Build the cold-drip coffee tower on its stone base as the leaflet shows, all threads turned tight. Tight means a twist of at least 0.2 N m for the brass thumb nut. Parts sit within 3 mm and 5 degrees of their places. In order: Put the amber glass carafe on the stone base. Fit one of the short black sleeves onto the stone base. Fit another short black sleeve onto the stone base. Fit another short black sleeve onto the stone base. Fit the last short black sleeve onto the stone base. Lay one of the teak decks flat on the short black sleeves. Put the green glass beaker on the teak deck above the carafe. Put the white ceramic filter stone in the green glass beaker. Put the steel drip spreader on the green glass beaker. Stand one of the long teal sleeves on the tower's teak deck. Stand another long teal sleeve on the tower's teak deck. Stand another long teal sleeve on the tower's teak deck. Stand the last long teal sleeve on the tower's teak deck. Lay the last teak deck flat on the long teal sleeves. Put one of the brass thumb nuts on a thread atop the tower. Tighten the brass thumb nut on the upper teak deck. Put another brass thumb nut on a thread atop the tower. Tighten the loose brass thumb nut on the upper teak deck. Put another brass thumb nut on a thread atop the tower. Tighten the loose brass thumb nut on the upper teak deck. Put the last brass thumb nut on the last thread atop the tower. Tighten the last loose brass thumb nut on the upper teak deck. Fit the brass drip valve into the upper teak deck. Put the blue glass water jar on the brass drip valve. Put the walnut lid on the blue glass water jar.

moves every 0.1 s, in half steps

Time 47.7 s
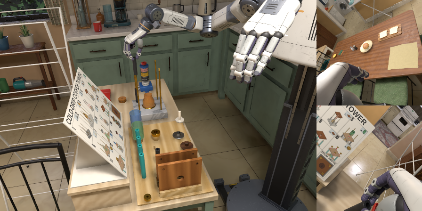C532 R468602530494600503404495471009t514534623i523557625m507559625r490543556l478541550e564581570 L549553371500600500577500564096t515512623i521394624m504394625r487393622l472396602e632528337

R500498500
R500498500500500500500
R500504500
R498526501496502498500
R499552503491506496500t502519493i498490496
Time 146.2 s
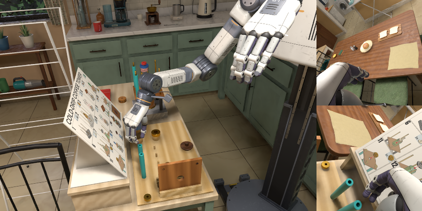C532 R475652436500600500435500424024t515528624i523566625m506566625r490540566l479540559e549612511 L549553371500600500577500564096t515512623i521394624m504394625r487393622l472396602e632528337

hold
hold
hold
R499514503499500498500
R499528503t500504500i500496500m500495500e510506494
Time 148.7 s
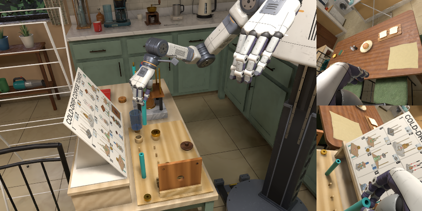C532 R481624467492600505439499420007t515536623i524562625m506555624r490542556l478541551e553606537 L549553371500600500577500564096t515512623i521394624m504394625r487393622l472396602e632528337

R517468615504502502500r499502499l500501499
R515468614503504501500
R515468614t502519493i497485494
R515464614500506500500
R514464612500508500500e549490537
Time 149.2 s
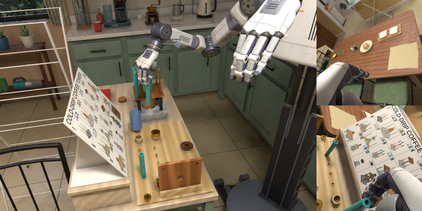C532 R485616495491599506437499422007t515536623i523562625m506555624r490543556l478542551e564600554 L549553371500600500577500564096t515512623i521394624m504394625r487393622l472396602e632528337

R514462612501508497500e542492529
R512460613501508497500
R511458611499510498500
R511456611498512497500
R513454610497512495500
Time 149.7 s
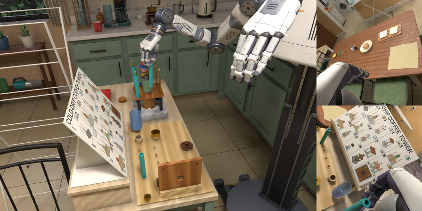C532 R488606522493600506431499427007t515536623i523562625m506555624r490543556l478542551e573598560 L549553371500600500577500564096t515512623i521394624m504394625r487393622l472396602e632528337

R513450610497512495500
R510448610497514495500
R509446608497514495500
R509446608494516494500t501519493i498484495m500496499
R509446608494516494500
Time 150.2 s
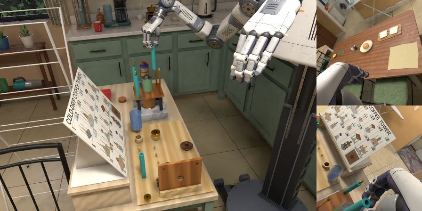C532 R491594549497600502423500436007t515536623i524562625m506555624r490543556l478542551e574592565 L549553371500600500577500564096t515512623i521394624m504394625r487393622l472396602e632528337

R506454595494514494500e500456532
R504472576494512494500e507458533
R503488549
R502496524499504498500
hold
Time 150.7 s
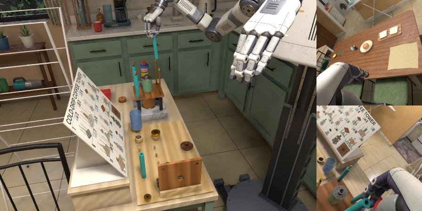C532 R492587565501600498418500442007t514536623i524561626m506555625r490543556l478542551e574585570 L549553371500600500577500564096t515512623i521394624m504394625r487393622l472396602e632528337

hold
hold
R500502500
R501504502496500509500
R502508503493500516500
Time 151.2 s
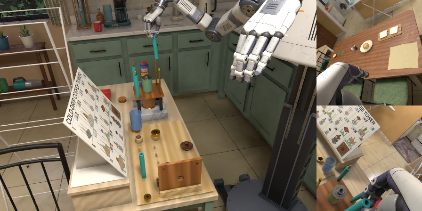C532 R492587565500600498418498443007t514536623i524561626m506555625r490543556l478542551e575586570 L549553371500600500577500564096t515512623i521394624m504394625r487393622l472396602e632528337

R502512503494500513500t504519493i497484494
R501512502
R500514500498502501500
R500514500500506500500
R502514499500516500500
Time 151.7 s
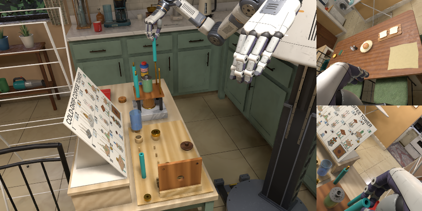C532 R492591566494600495418492444007t514536623i525561626m506555625r490543556l478542551e577590568 L549553371500600500577500564096t515512623i521394624m504394625r487393622l472396602e632528337

R502512499500526500500
R503512498500534500500
R502510499500534500500
R502508499500524500500
hold
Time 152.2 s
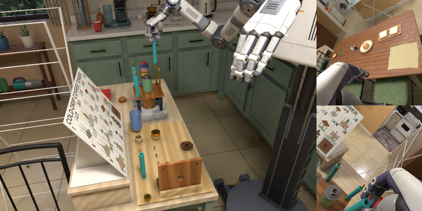C532 R492593566493600496407492465007t514536623i525561626m506555625r490543556l478542551e582594565 L549553371500600500577500564096t515512623i521394624m504394625r487393622l472396602e632528337

Rt505519493i496483493
hold
hold
R500522500
R500544500
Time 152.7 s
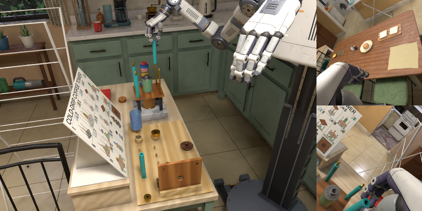C532 R492594566493600497406492466007t515536624i525561626m506555625r490543556l478542551e582595565 L549553371500600500577500564096t515512623i521394624m504394625r487393622l472396602e632528337

R500568500
R499576498
R500584500
R500584500
R500582500
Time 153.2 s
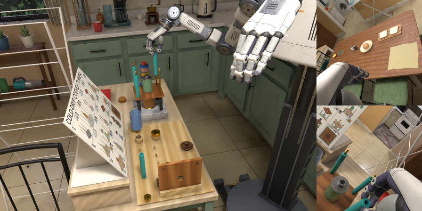C532 R492613565493600496406492466007t515536624i525561626m506555625r490543556l478542551e588602560 L549553371500600500577500564096t515512623i521394624m504394625r487393622l472396602e632528337

R500576500
R500558500
R500540500t503515495i497487495m500498499
R500520500t501505499i499496499m500499500
R500510500t500499500i500501500m500501500
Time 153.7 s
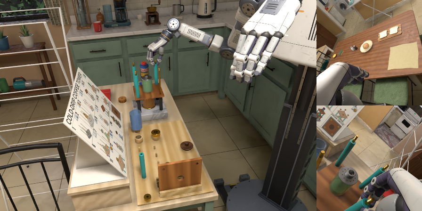C532 R492626566493600496406492466008t515535624i525561626m506555625r490543556l478542551e591605556 L549553371500600500577500564096t515512623i521394624m504394625r487393622l472396602e632528337

Rt500497500i500503500m500503500
R500502500t500495500i500505500m500505500
Rt500494500i499505499m500510500r500498504l500498504
Rt500496500i499502499r500499504l500499503
Ri499500500r500498507l501498506
